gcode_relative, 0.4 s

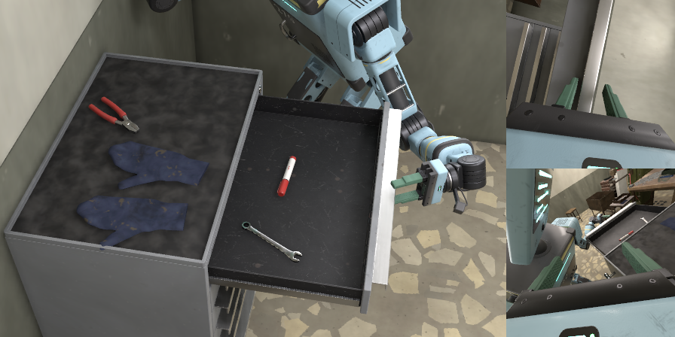R 409 -93 394, -36 89 -29, 93 32 -18, 110. L 284 646 68, 96 -26 0, 0 0 100, 47. Camera 1243 1471 1382, -39 -59 -71, -83 56 -1

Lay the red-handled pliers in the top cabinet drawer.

T2 G91 G1 X-25.0 Y4.9 Z4.2 A0.2 B0.4 C0.2 S81.8
